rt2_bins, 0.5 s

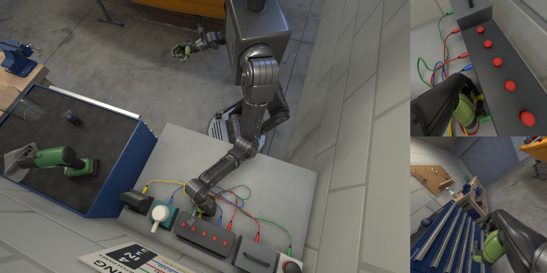R 358 -188 142, 70 65 -30, 68 -73 -2, 15, tips 17 25 107, 17 68 107, 6 44 74, -10 40 66, -21 39 59. L 325 610 29, 49 10 -87, 82 -39 42, 1, tips 19 -35 106, 19 -57 108, 6 -45 62, -10 -43 55, -22 -42 51. Base. Camera 239 635 954, 2 -39 -92, -99 13 -7

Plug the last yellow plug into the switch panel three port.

0 128 128 128 128 128 128 213 128 128 128 128 128 128 128 128 128 128 128 128 128 128 128 127 128 128 128 128 128 207 124 154 137 123 103 136 128 129 132 128 129 130 128 128 128 128 128 128
